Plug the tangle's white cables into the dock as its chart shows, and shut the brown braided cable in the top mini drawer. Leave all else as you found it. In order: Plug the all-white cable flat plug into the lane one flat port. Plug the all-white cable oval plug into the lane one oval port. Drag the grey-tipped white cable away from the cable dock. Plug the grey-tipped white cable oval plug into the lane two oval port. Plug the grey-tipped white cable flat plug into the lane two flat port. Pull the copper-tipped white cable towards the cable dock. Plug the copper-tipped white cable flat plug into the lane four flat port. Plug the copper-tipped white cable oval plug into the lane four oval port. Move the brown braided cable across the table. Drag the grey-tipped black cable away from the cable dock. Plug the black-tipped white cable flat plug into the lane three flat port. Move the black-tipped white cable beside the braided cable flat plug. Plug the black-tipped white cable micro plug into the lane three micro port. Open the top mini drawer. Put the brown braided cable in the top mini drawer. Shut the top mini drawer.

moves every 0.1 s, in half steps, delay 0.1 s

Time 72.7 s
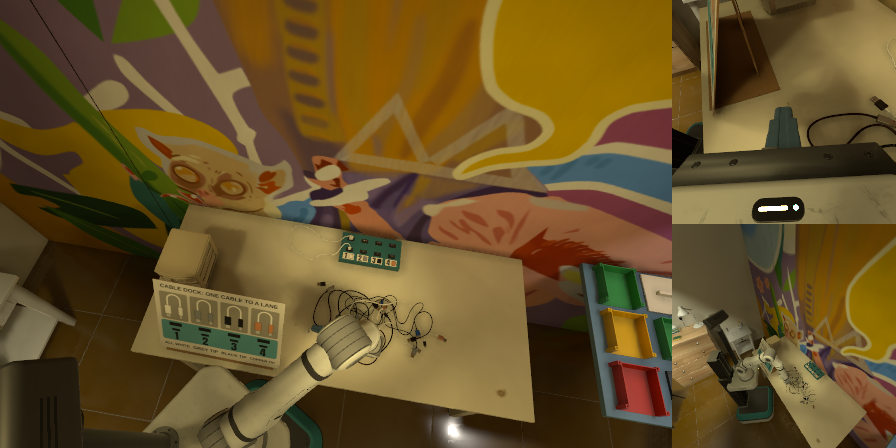C561 R496840334428557539548500588000e512719296

R499528489500544500500
R506536487500530500500
R513544485500518500500
R518548485500510500500
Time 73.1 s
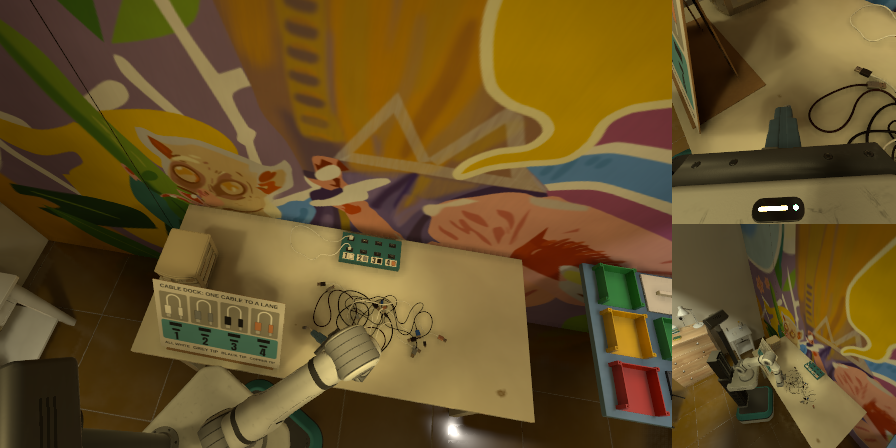C561 R497847332442557558571500571000e517721290

R520548485498508499500
R520546485498506499500
R518542483500506500500
R513532485
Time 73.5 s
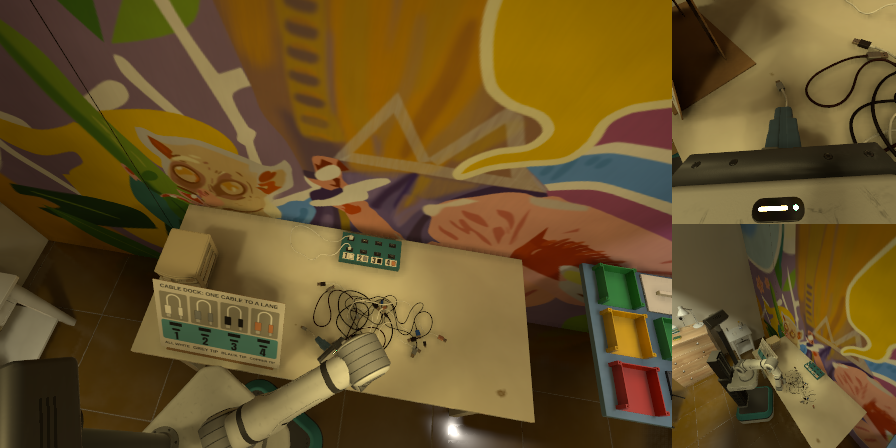C561 R501858328445557561575501567000e524730289

R509520492501502498500
R505508497
hold
hold
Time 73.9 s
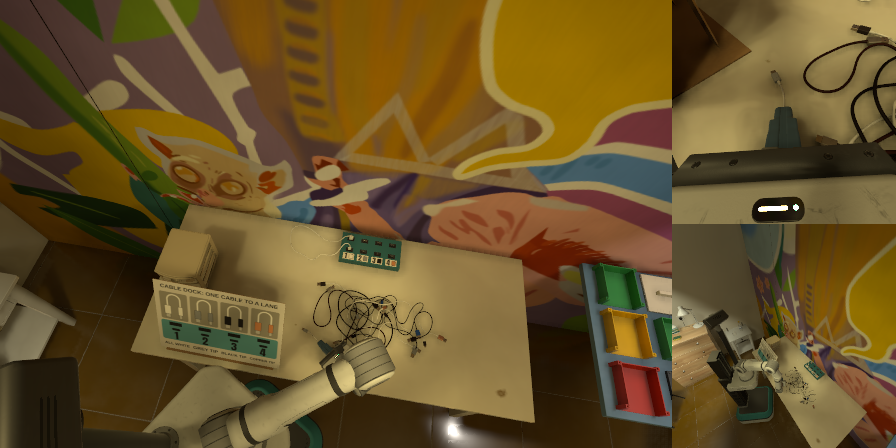C561 R503861327447557562576500565000e528735287

hold
R500500500500502500520
hold
hold
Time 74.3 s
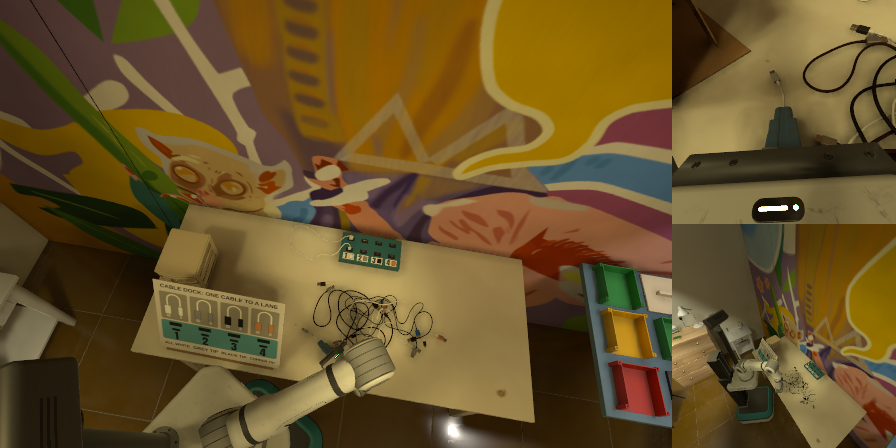C561 R503861327447557563576500565003e528735287

hold
hold
hold
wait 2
R496490501500492500500
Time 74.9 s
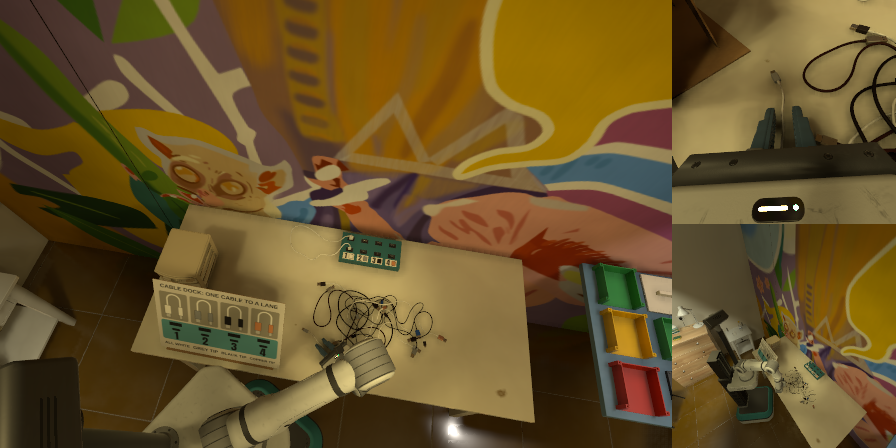C561 R503861327447557563576500565020e528735287

R491480503499486502500
R480474516499476502500
R468474527502466501500
R459482539502462501500
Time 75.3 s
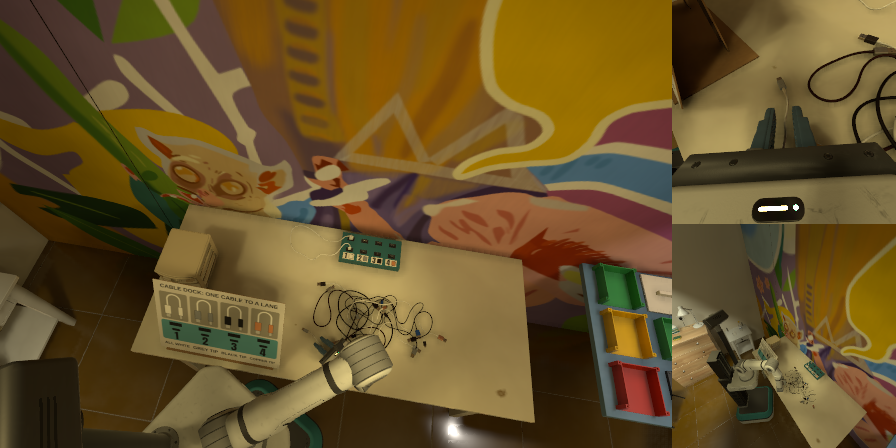C561 R501858328440557557569500572020e525732290

R454492542501466503500
R463496534501474503500
R476498521500484500500
R489500509500492500500
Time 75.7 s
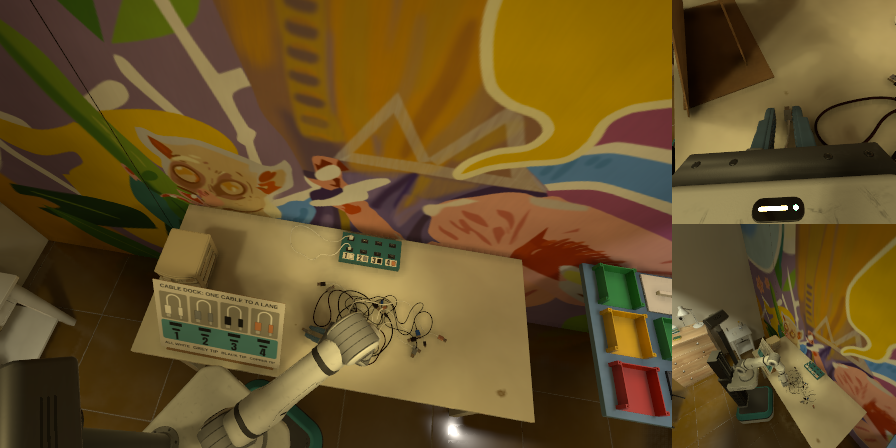C561 R492855336428556541549500587020e518731301

R497500503
hold
hold
R500504500500502500500
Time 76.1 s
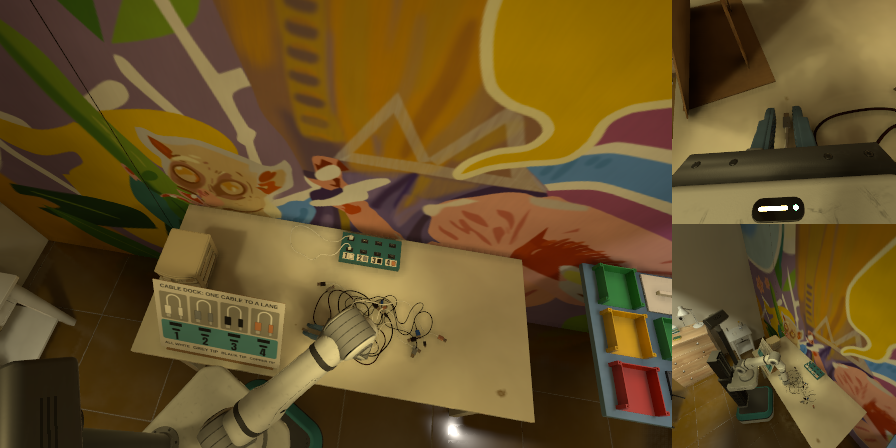C561 R490855338426556538546500589020e517731303

R499512502
R499518502500504500500
R501520503
R500516500
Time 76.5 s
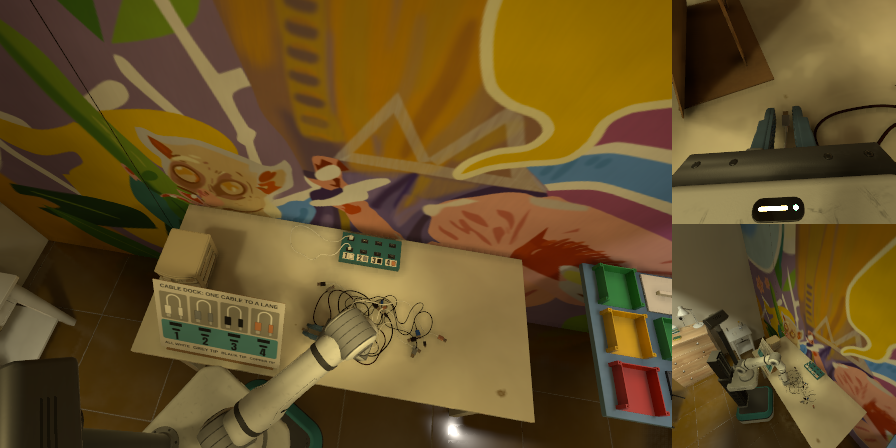C561 R490858338427556539547500588020e518734304

R500512500500502500500
R500506500
R500502500
hold
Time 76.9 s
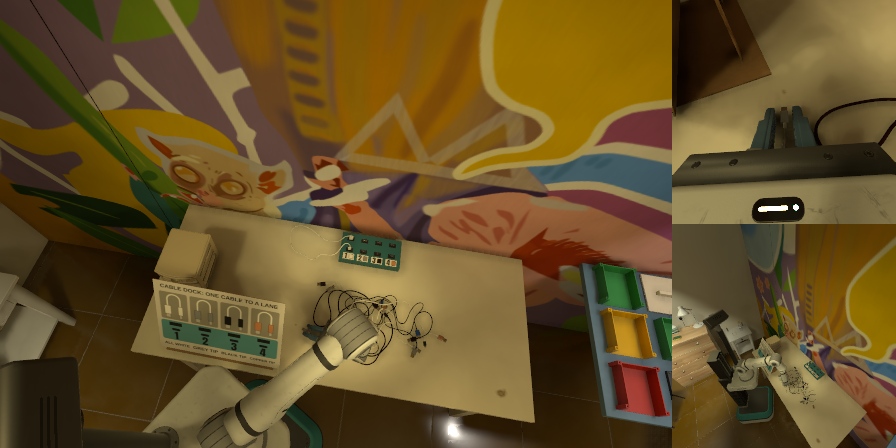C561 R490861338427556540549500587020e519736304

hold
R500500500
R500504500
R500508500
R500508500
R500508500
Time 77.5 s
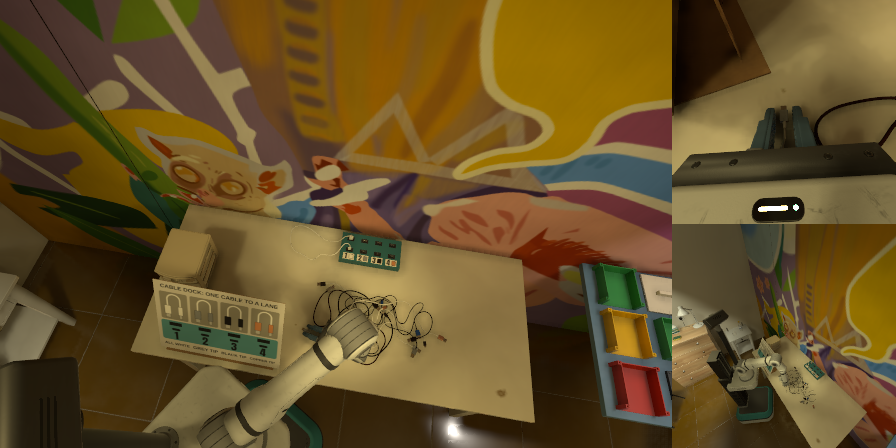C561 R490862338427556540549500587020e519737304

R500500500
hold
hold
hold
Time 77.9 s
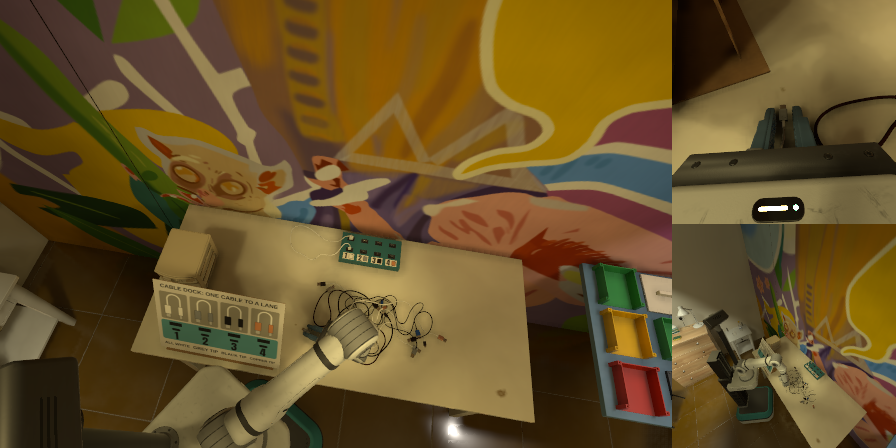C561 R491862338427556540549500587020e519737304

hold
hold
R498500499500500500480
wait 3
R501500498
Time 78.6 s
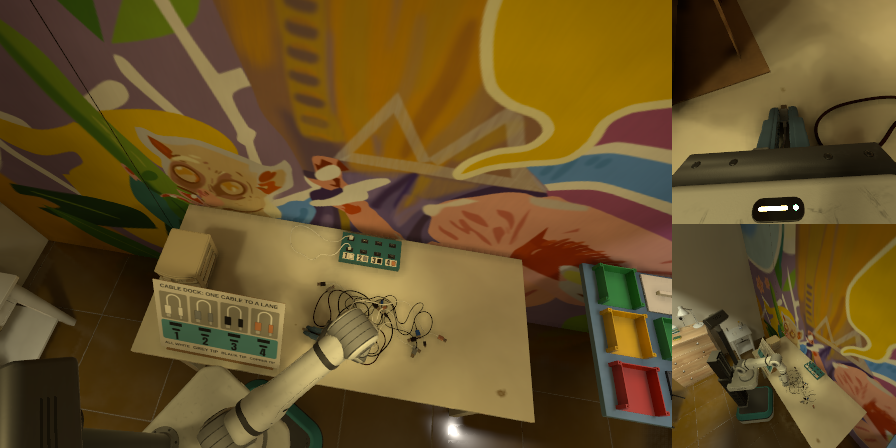C561 R490862338427556540549500587010e519737304

hold
hold
hold
R502486501500502500500
R504470501502504501500
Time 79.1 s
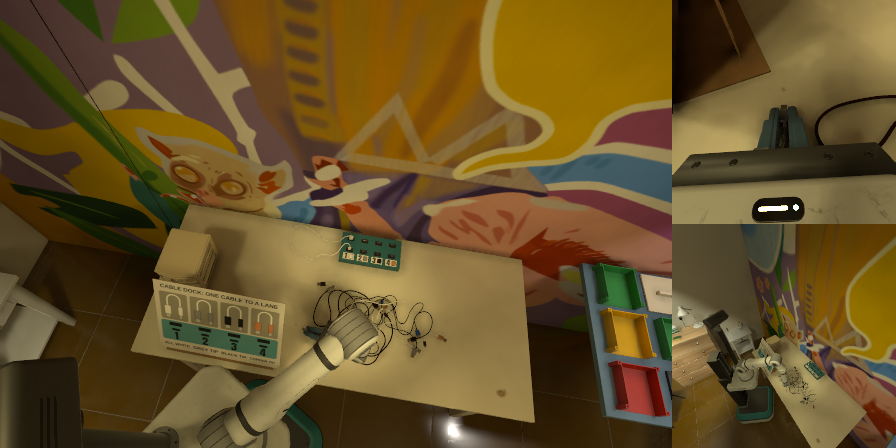C561 R490862338427556540549500587010e519737304

R515448501502506501500
R527428501502510501500
R542410501503514503500
R554402501505516504500
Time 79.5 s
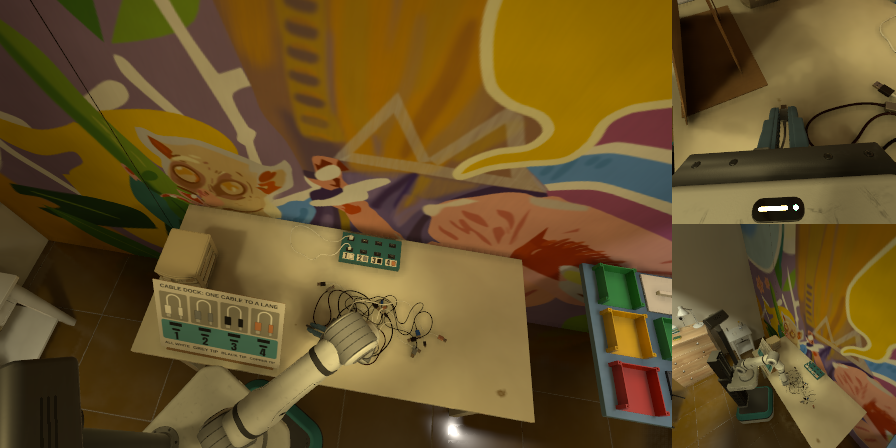C561 R495849338430555546554499584010e517728300

R567402501505516504500
R573402503503516503500
R575404504503514503500
R574406506505516504500
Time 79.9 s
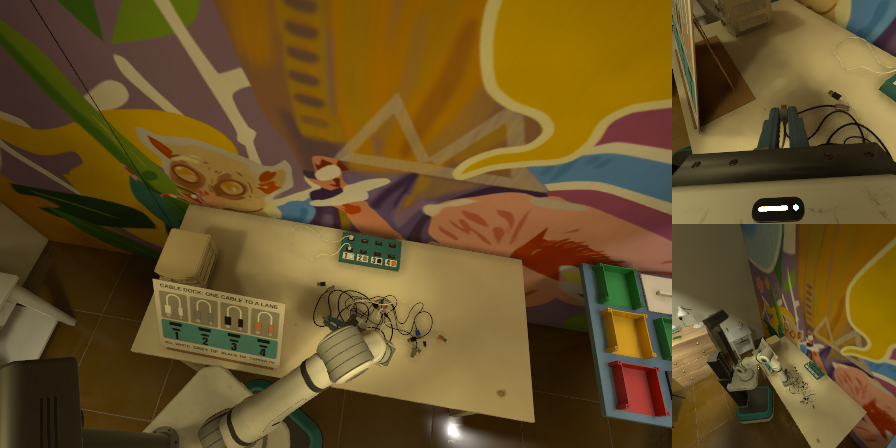C561 R510827339435552555564499577010e512714288

R577406504505516504500
R577406504503516503500
R575406504503516503500
R575404504505516504500
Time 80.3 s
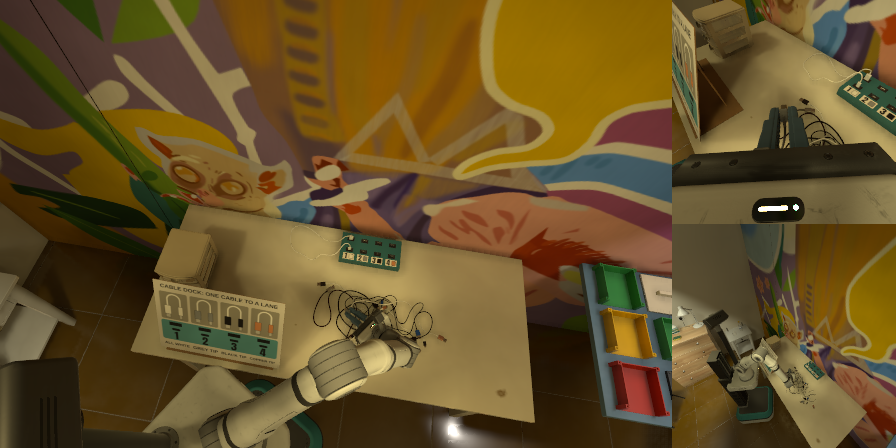C561 R526807340441549564573498569010e508706280

R572404505506516502500
R572404505504516501500
R570402504503516503500
R570400506505518504500
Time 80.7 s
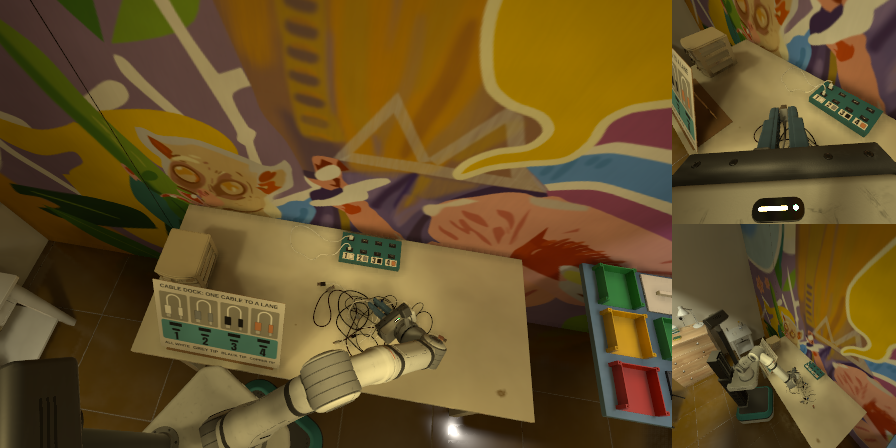C561 R542786341448547571580498560010e504701274

R567400508505518504500
R565398509504516501500
R562396510504516501500
R556394510505516504500
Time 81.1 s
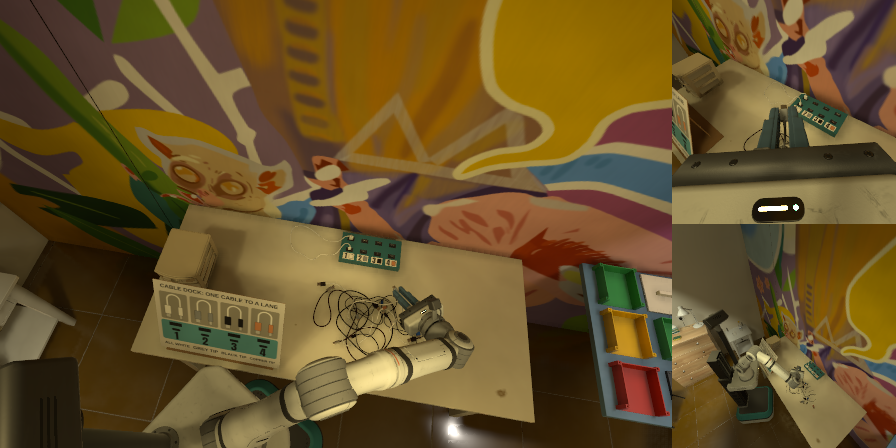C561 R557763342456544579587498549010e502698270

R544392508505516504500
R532388506506518502500
R520382504506518502500
R511382504503516503500
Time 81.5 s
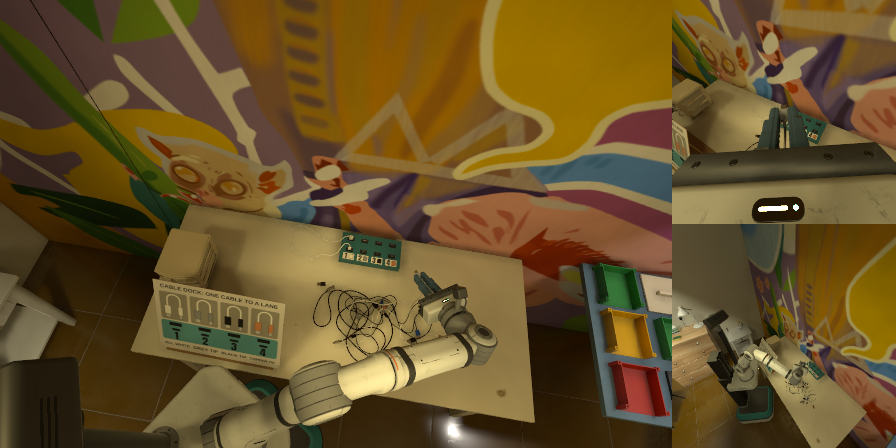C561 R565739344466540585593499538010e499696268

R508394503503514503500
R505410504504512501500
R503436503504510501500
R502460501502506501500
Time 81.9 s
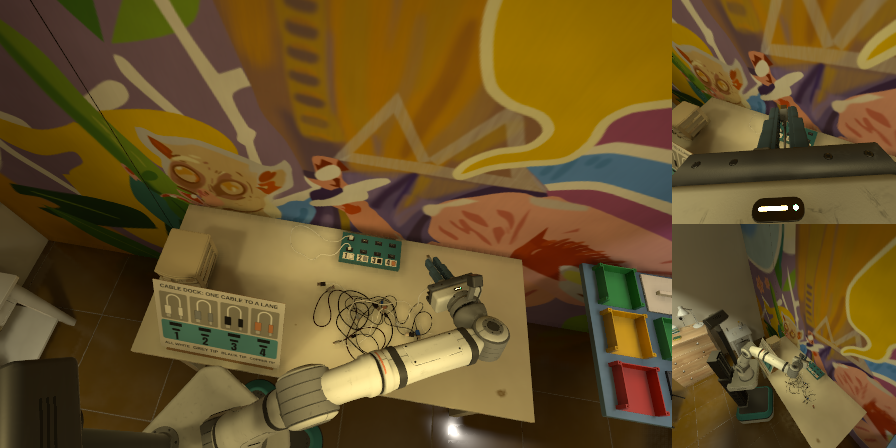C561 R567717345474538589596500529010e493692266

R502482501
hold
R500500500
hold
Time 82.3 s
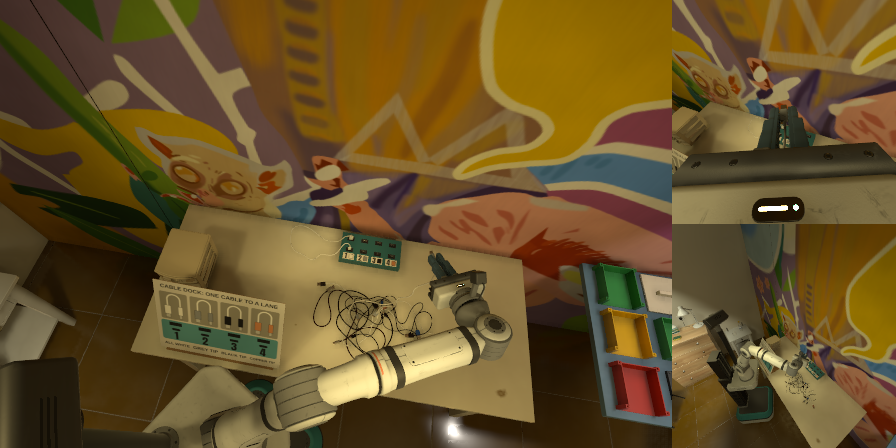C561 R567714345475538589596500527010e492691266

hold
hold
hold
hold
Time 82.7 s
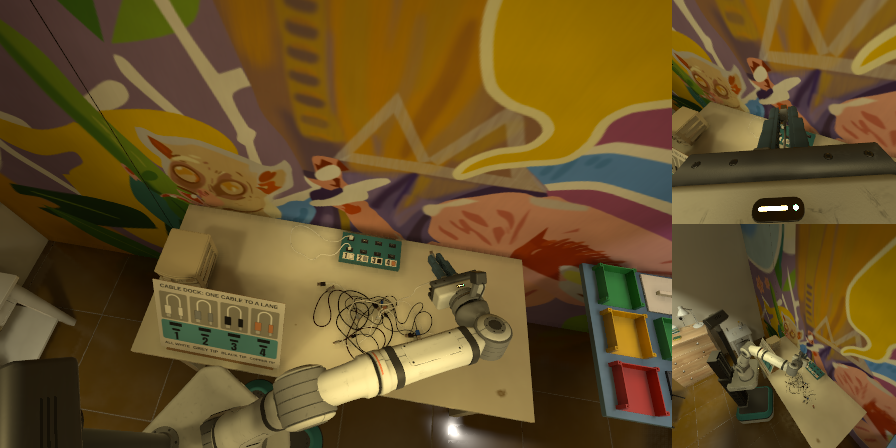C561 R567714345475537589596500527010e492691265

hold
hold
hold
hold
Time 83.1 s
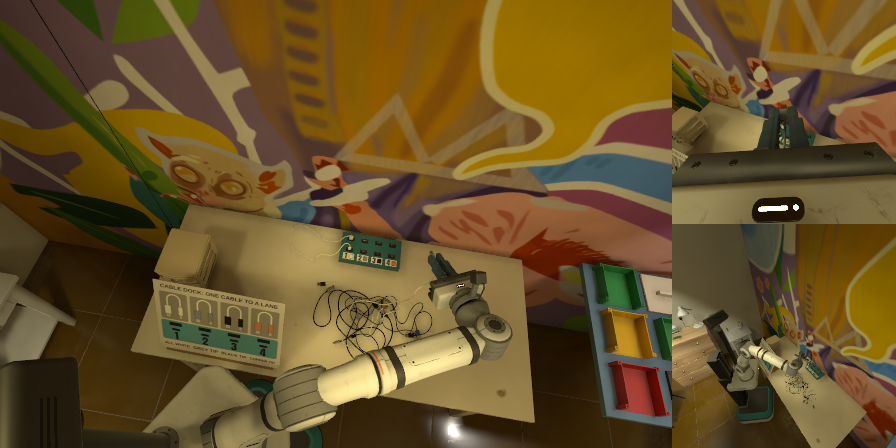C561 R567714345475537589596500527010e492691265

hold
hold
hold
hold
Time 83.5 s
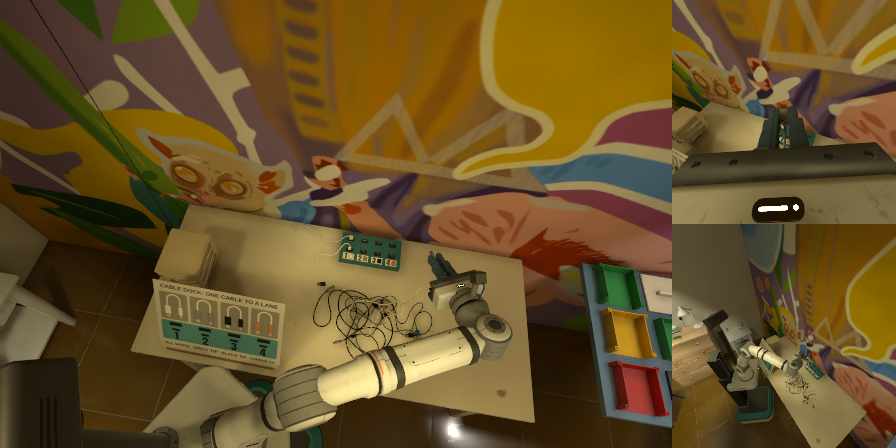C561 R567714345475537589596500527010e492691265

hold
hold
hold
hold
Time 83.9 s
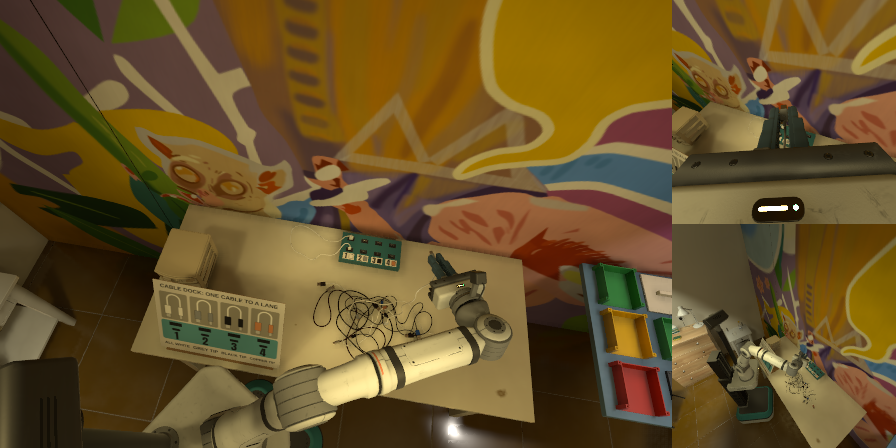C561 R567714345475538589596500527010e492691265

hold
hold
hold
hold
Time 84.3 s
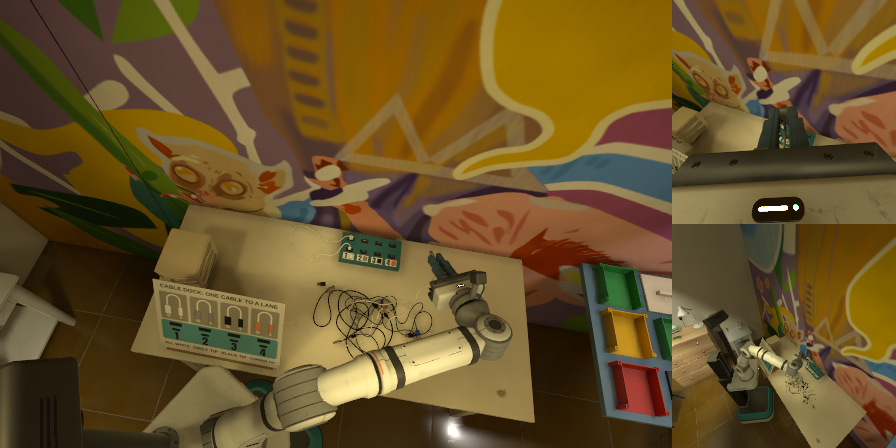C561 R567714345475537589596500527010e492691265

hold
hold
hold
hold
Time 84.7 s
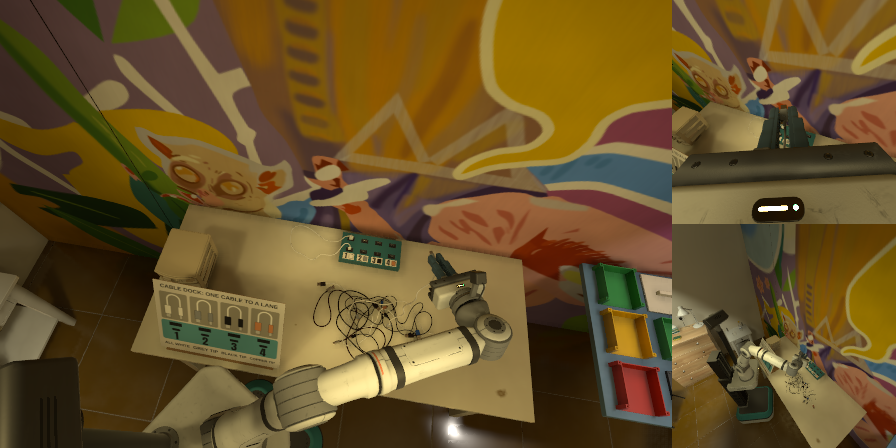C561 R567714345475537589596500527010e492691265

hold
hold
hold
hold
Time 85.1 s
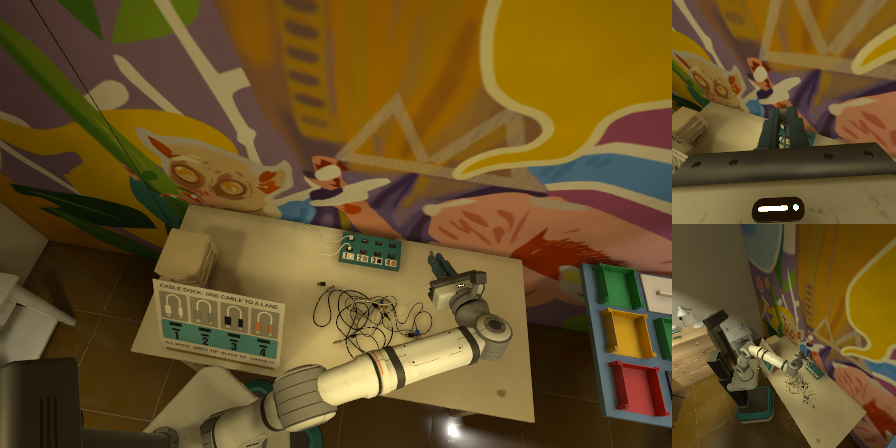C561 R567714345475537589596500527010e492691265

hold
hold
hold
hold
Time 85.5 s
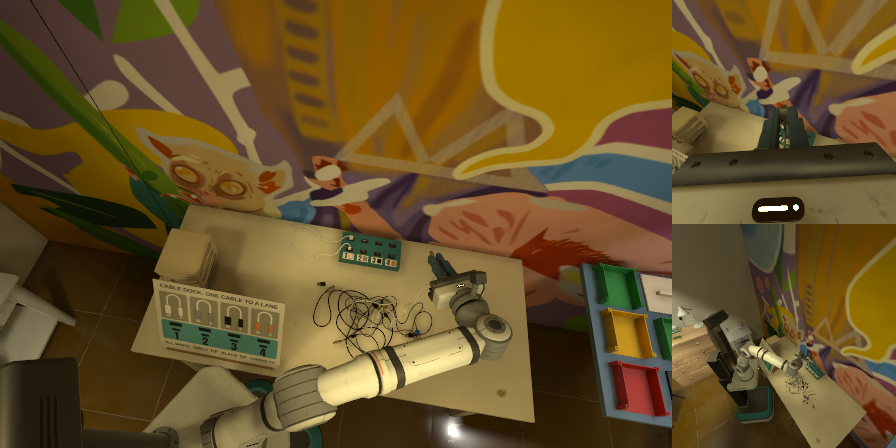C561 R567714345475538589596500527010e492691265

hold
hold
hold
hold
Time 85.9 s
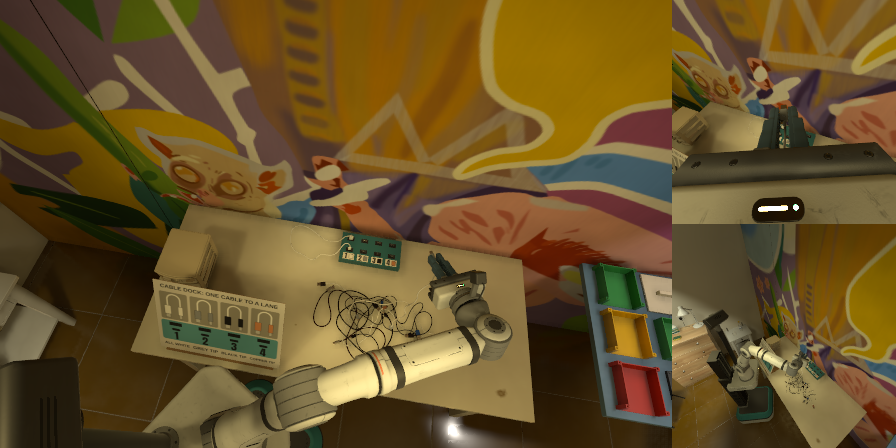C561 R567714345475538589596500527010e492691265

hold
hold
hold
hold
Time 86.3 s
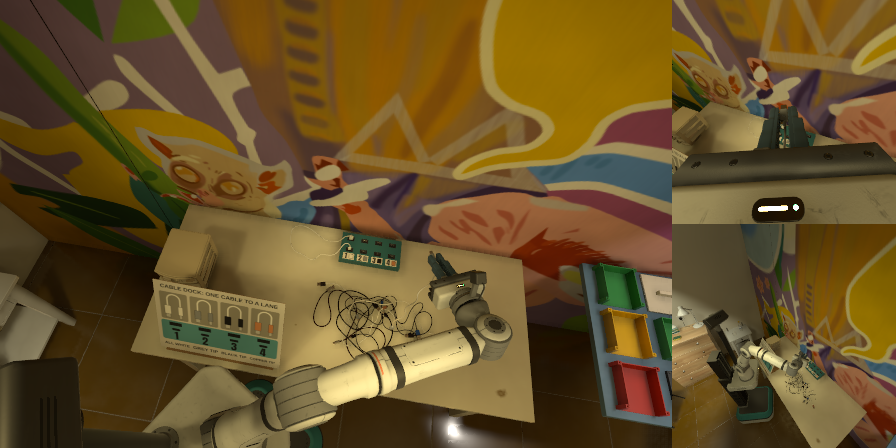C561 R567714345475538589596500527010e492691265

hold
hold
hold
hold
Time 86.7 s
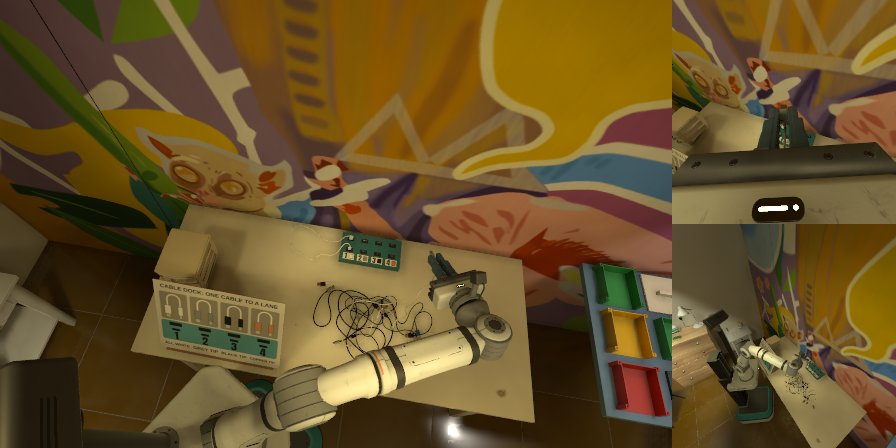C561 R567714345475538589596500527010e492691265

hold
hold
hold
hold
R490500505
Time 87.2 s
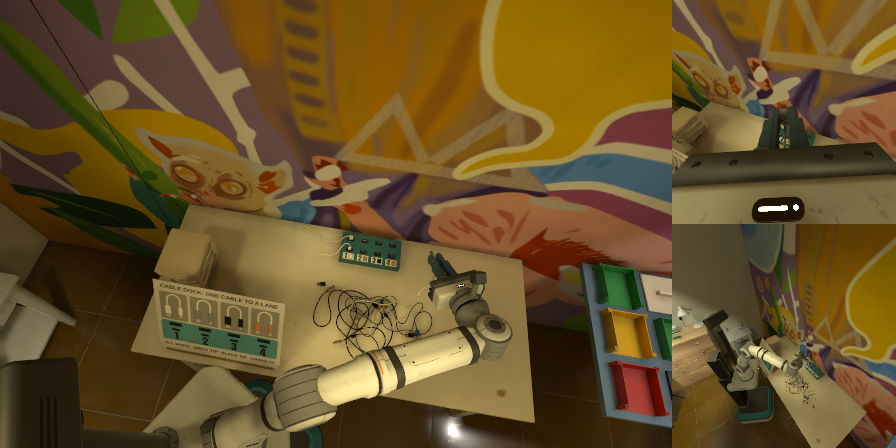C561 R567714345475537589596500527010e492691265

R480500510500498500500
R463500515500494500500
R451500520500492500500
R434500528500488500500
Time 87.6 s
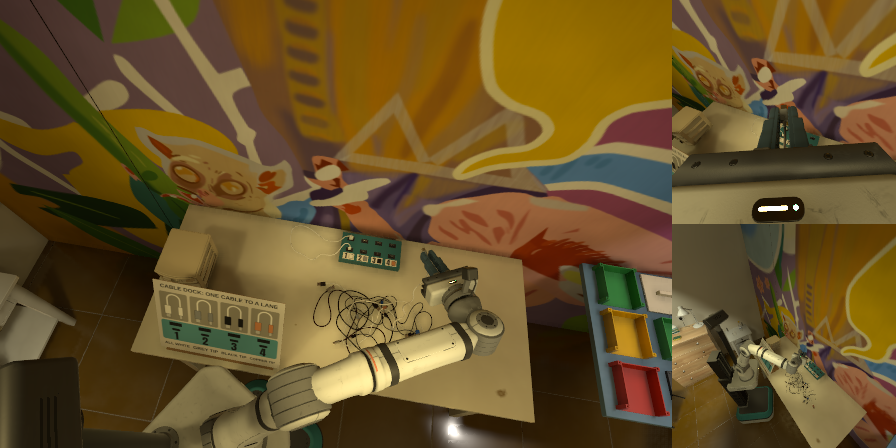C561 R561714347473537589596500529010e490690266

R416500535498486499500
R401502543498484499500
R387502547500482500500
R379504552500480500500
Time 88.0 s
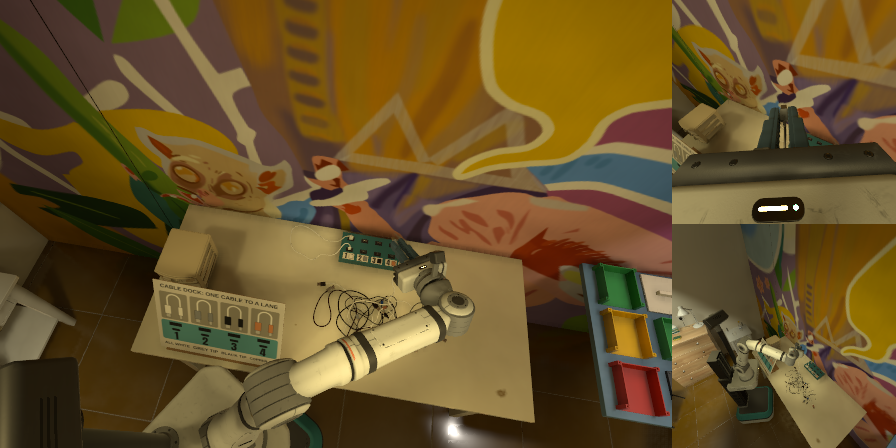C561 R542715356464538585592500539010e480686267

R374504555498480499500
R370502554498478499500
R370502554500478500500
R372502554500478500500
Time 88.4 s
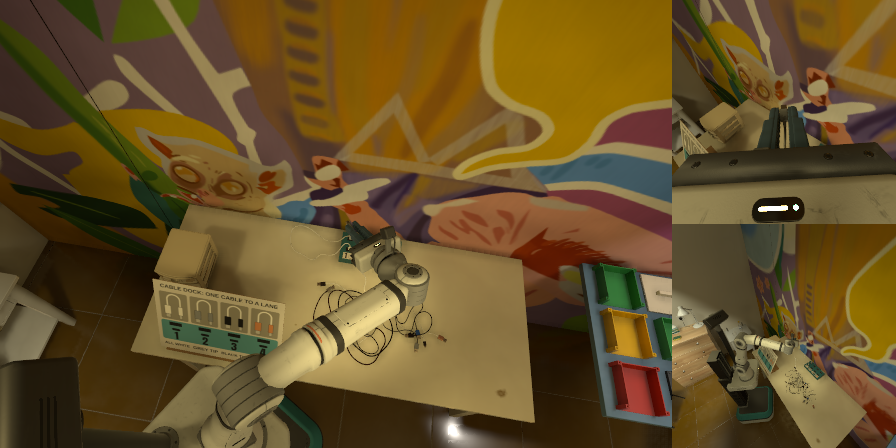C561 R514715367451539578585500553010e469682267

R372502554500480500500
R372504554498480499500
R372502554498478499500
R372502556500478500500
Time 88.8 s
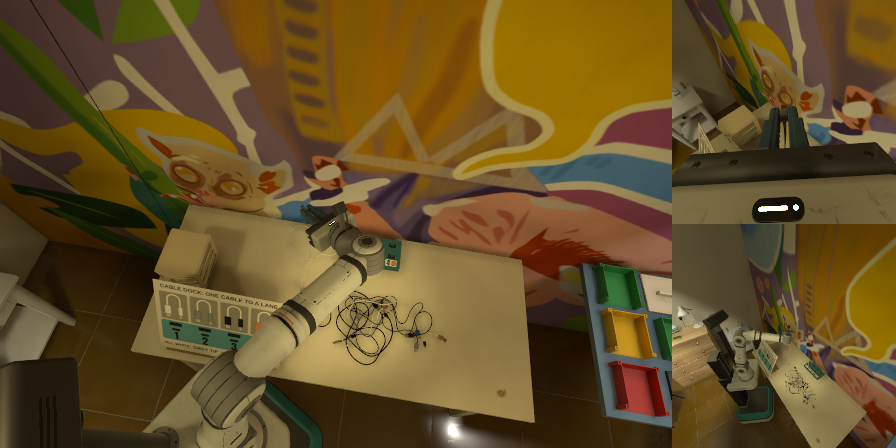C561 R486716379440540569576500566010e461681268

R373504557500480500500
R372504554500480500500
R374502555500478500500
R379504554500480500500
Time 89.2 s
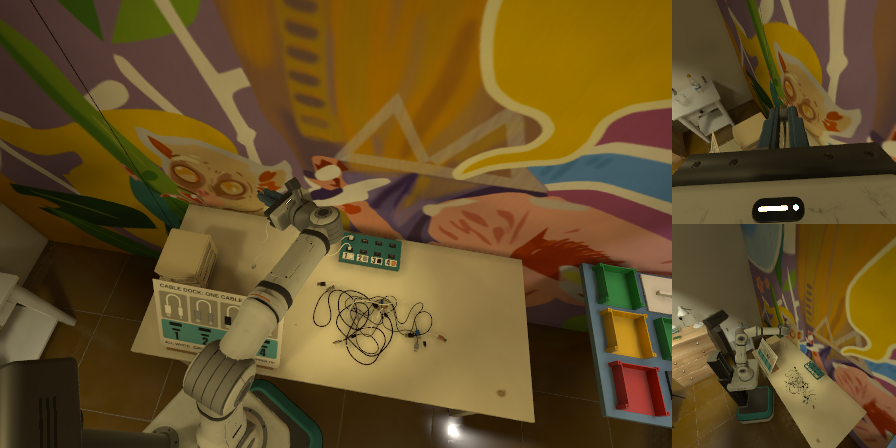C561 R458717391430540559564500577010e457681273

R385508552500482500500
R401514545500482500500
R424524538500484500500
R454534531500488500500
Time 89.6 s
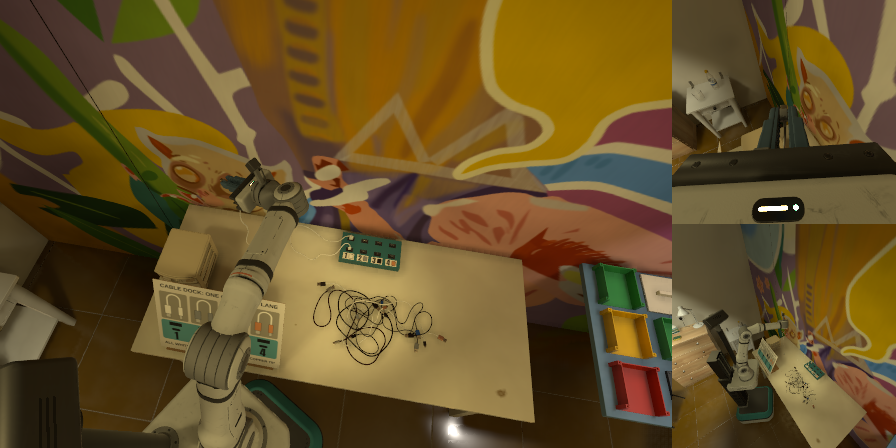C561 R434720401422541548553500585010e454683282

R478540522500490500500
R506546513498492499500
R534550505499494497500
R563552496499498497500
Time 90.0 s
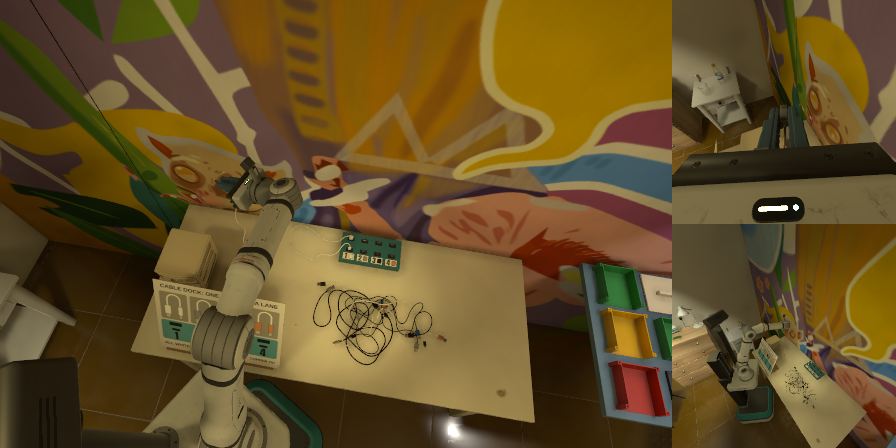C561 R432729405419542542547500588010e455687291

R584552488499500497500
R598546484499500497500
R596540486
R560524491499500497500
